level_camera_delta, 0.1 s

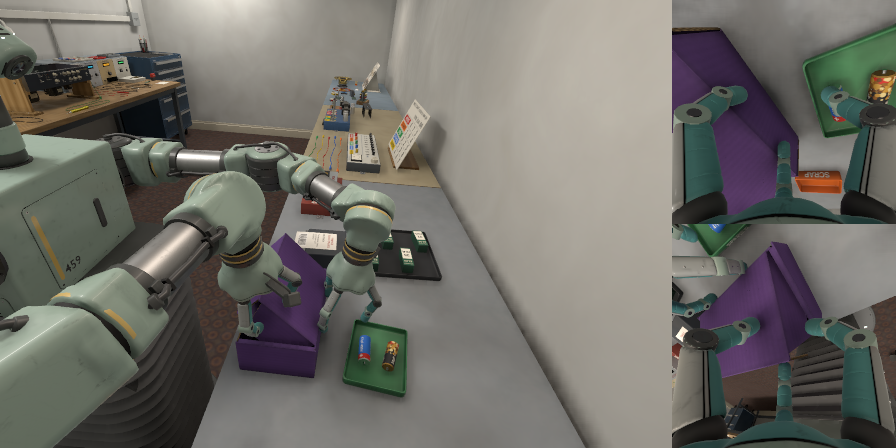R -94 419 389, 11 96 24, -92 19 -34, 65, tips 0 -39 146, 31 18 146, -40 24 146. L 44 504 466, -14 99 1, 99 14 -8, 93, tips 0 54 147, 47 -27 146, -47 -27 147. Base. Camera 576, 4 53 85, 100 -7 0

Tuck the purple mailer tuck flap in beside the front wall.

R502502501499501498496t500500500i500500500m504496500 L499500500500501500501t500500500i500500500m499497500 B500500500
